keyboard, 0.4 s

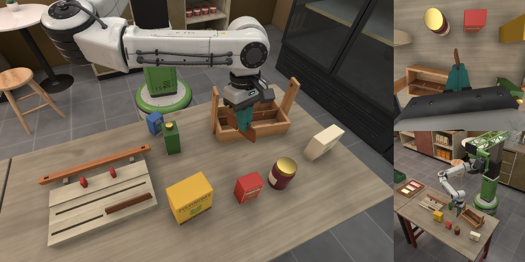R 125 414 386, 12 98 -17, -85 1 -52, 4. Base. Camera 571, -1 75 66, 100 1 0

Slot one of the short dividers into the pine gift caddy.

> d48 f5 w54 i8 e12 j4 x4
